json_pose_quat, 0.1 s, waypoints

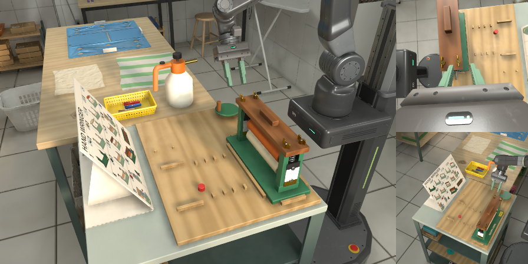R 464 0 251, -1 50 -87, 100 3 0, 38. Base. Camera 873 911 741, -24 -79 -57, -95 30 -2
{"arm": {"position": [0.464, 0.000, 0.251], "rotation": [0.185, -0.674, -0.692, -0.180], "gripper": 0.038}, "base": [0.000, 0.000, 0.000]}

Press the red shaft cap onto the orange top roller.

{"arm": {"position": [0.529, 0.074, 0.261], "rotation": [0.084, -0.692, -0.712, -0.082], "gripper": 0.035}, "base": [0.000, 0.000, 0.001]}
